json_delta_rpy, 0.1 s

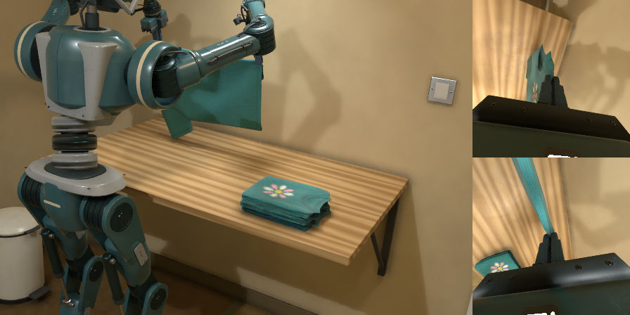R 628 -218 1188, 34 0 -94, 94 -1 34, 3. L 627 219 1186, 35 1 -94, 94 1 35, 4. Base. Camera -1128 -1087 1544, 83 44 -35, 49 -87 7

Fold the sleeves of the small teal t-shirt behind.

{"right": {"position": {"x": -8.9, "y": -0.2, "z": -6.0}, "rotation": {"roll": 0.2, "pitch": -0.1, "yaw": 0.0}, "grip": 0.01}, "left": {"position": {"x": -9.1, "y": -0.4, "z": -6.2}, "rotation": {"roll": -0.3, "pitch": -0.2, "yaw": 0.0}, "grip": 0.01}}
